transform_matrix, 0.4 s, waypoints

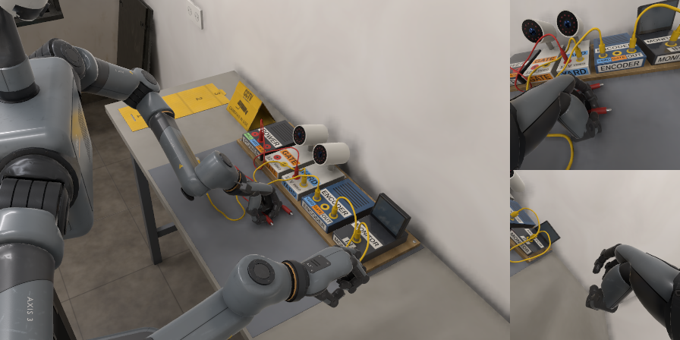R 559 -339 210, 57 -13 -81, 79 35 50, 13, tips 17 26 108, 26 66 109, 6 44 75, -13 40 67. L 525 43 -1, 16 -38 -91, -85 -53 8, 0, tips 16 -33 107, 24 -53 108, 6 -44 68, -13 -40 61. Base. Camera 251 -788 927, 21 73 -65, 97 -26 1
right matrix: -0.220 0.790 0.573 0.559 0.926 0.354 -0.134 -0.339 -0.308 0.501 -0.809 0.210; gripper: 0.013; thumb: 0.017 0.026 0.108; index: 0.026 0.066 0.109; middle: 0.006 0.044 0.075; ring: -0.013 0.040 0.067
left matrix: 0.508 -0.847 0.157 0.525 -0.758 -0.527 -0.385 0.043 0.409 0.076 -0.910 -0.001; gripper: 0.000; thumb: 0.016 -0.033 0.107; index: 0.024 -0.053 0.108; middle: 0.006 -0.044 0.068; ring: -0.013 -0.040 0.061
base: 0.000 0.000 0.000

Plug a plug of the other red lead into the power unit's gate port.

right matrix: -0.219 0.790 0.573 0.560 0.925 0.354 -0.135 -0.338 -0.310 0.501 -0.808 0.209; index: 0.026 0.067 0.109
left matrix: 0.508 -0.847 0.157 0.525 -0.758 -0.527 -0.384 0.045 0.408 0.076 -0.910 0.016; thumb: 0.020 -0.043 0.103; index: 0.024 -0.044 0.103; middle: 0.006 -0.044 0.064; ring: -0.013 -0.041 0.058
